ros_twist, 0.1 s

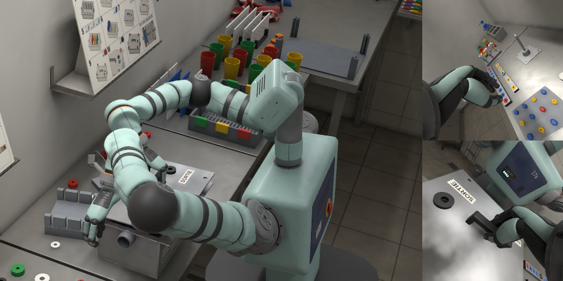R 382 3 179, 0 0 -100, -100 8 0, 0, tips 13 32 104, 20 46 105, 5 43 103. L 370 331 251, 0 1 -100, 3 -100 -1, 15, tips 12 -26 104, 20 -53 105, 5 -53 105. Base. Camera -190 1382 1256, 25 -81 -53, -93 -36 11

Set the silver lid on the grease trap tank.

right_twist: {linear: {x: 0.005, y: 0.003, z: -0.008}, angular: {x: 0.00, y: 0.00, z: 0.00}}
right_gripper: {position: 0.000}
right_thumb: {thumb_x: 0.000, thumb_y: 0.000, thumb_z: 0.000}
right_index: {index_x: 0.000, index_y: 0.000, index_z: 0.000}
right_middle: {middle_x: 0.000, middle_y: 0.000, middle_z: 0.000}
left_twist: {linear: {x: 0.000, y: 0.000, z: 0.000}, angular: {x: 0.00, y: 0.00, z: 0.00}}
left_gripper: {position: 0.015}
left_thumb: {thumb_x: 0.000, thumb_y: 0.000, thumb_z: 0.000}
left_index: {index_x: 0.000, index_y: 0.000, index_z: 0.000}
left_middle: {middle_x: 0.000, middle_y: 0.000, middle_z: 0.000}
cmd_vel: {linear: {x: 0.000, y: 0.000}, angular: {z: 0.00}}
